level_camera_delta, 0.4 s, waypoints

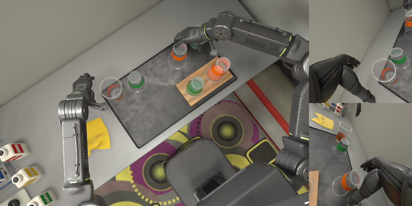R 116 832 363, 1 100 -1, -98 1 21, 81, tips 12 -9 103, 18 88 105, 3 88 105, -11 89 102, -23 87 86. L -247 784 174, -1 100 0, 15 0 -99, 81, tips 13 11 103, 17 -89 104, 3 -90 105, -10 -90 102, -24 -88 86. Base. Camera 1025, -2 99 16, 100 2 0

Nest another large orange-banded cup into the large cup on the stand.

R472508512502502501500t501500500i500500500m500501500r500500500l500500500 L500500499500500500500t499501500i500499499l500500499 B500500500
